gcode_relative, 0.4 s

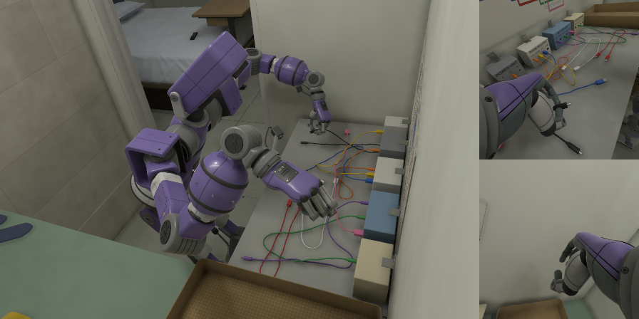R 607 -368 447, 46 -6 -89, 78 -45 43, 10, tips 17 29 107, 18 65 108, 7 43 74, -10 41 66. L 396 383 95, -32 -20 -93, -82 56 16, 1, tips 18 -34 106, 19 -57 108, 6 -45 65, -10 -43 57. Base. Camera 724 -865 1015, -39 68 -62, 91 38 -15

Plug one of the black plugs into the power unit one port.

T1 G91 G1 X0.0 Y0.0 Z0.0 A0.0 B0.0 C0.0 S10.3
T2 G91 G1 X24.3 Y4.2 Z0.5 A1.6 B2.6 C15.8 S0.0
T2 M100 (thumb) 1.5 0.4 0.6
